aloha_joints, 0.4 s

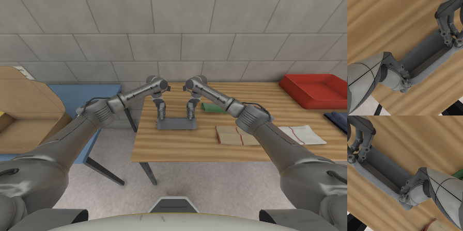R joints 58 26 -50 70 78 -101 45, 618 -106 62, -83 6 -56, 56 13 -82, 0, tips 17 39 136, 26 54 136, 7 56 135, -11 51 129. L joints 63 25 -58 68 83 -96 47, 619 73 60, -82 -5 -56, -57 14 81, 2, tips 16 -37 136, 25 -53 135, 6 -56 135, -11 -47 129. Torso joints 748. Base. Head 0 49. Camera 136 0 644, 66 0 -75, 0 -100 0
[1.092, 0.433, -1.006, 1.187, 1.455, -1.677, 0.822, 0.02, 0.016, -0.037, 0.136, 0.025, -0.053, 0.135, 0.006, -0.056, 0.135, -0.011, -0.047, 0.129, 1.019, 0.450, -0.876, 1.213, 1.363, -1.767, 0.782, 0.00, 0.017, 0.039, 0.136, 0.026, 0.054, 0.136, 0.007, 0.056, 0.135, -0.011, 0.051, 0.129, 0.748, 0.000, 0.000, 0.000, 0.001, 0.848]

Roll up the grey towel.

[1.122, 0.385, -1.015, 1.051, 1.451, -1.670, 0.745, 0.00, 0.022, -0.078, 0.117, 0.020, -0.034, 0.125, 0.006, -0.045, 0.129, -0.011, -0.047, 0.129, 1.054, 0.410, -0.888, 1.086, 1.356, -1.748, 0.709, 0.00, 0.022, 0.079, 0.116, 0.020, 0.034, 0.125, 0.006, 0.045, 0.131, -0.011, 0.050, 0.129, 0.748, 0.000, 0.000, 0.000, 0.000, 0.848]
